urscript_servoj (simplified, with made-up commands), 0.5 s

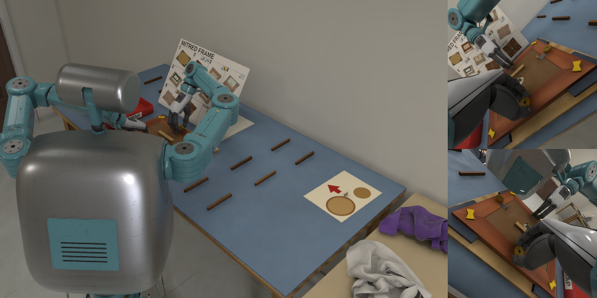R joints 110 26 -88 56 126 -102 -100, 585 -166 50, 0 -1 -100, -72 69 -1, 18, tips 15 30 124, 24 63 125, 6 63 125. L joints 120 23 -95 127 64 -67 69, 443 -25 49, -1 1 -100, -73 69 1, 18, tips 15 -30 124, 24 -63 125, 6 -63 124. Torso joints 125. Base. Camera -851 -381 973, 81 3 -58, 3 -100 0
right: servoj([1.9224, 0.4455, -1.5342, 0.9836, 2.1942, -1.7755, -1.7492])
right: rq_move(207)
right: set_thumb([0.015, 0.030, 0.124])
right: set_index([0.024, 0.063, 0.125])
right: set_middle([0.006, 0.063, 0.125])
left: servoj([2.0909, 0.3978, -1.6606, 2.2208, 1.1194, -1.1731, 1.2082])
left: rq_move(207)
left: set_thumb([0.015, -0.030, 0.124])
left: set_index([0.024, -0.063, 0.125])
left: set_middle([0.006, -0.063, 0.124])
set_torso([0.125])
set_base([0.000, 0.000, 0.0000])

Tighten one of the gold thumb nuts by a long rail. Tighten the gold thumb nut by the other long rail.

right: servoj([1.9480, 0.7917, -1.5747, 1.5202, 2.0761, -1.1515, -0.8451])
right: rq_move(246)
right: set_thumb([0.016, 0.040, 0.122])
right: set_index([0.023, 0.059, 0.124])
right: set_middle([0.006, 0.060, 0.124])
left: servoj([1.9630, 0.4661, -1.5675, 1.9427, 1.7723, -0.9508, -0.2132])
left: rq_move(247)
left: set_thumb([0.017, -0.042, 0.121])
left: set_index([0.023, -0.059, 0.124])
left: set_middle([0.006, -0.060, 0.123])
set_base([0.000, 0.000, -0.0001])
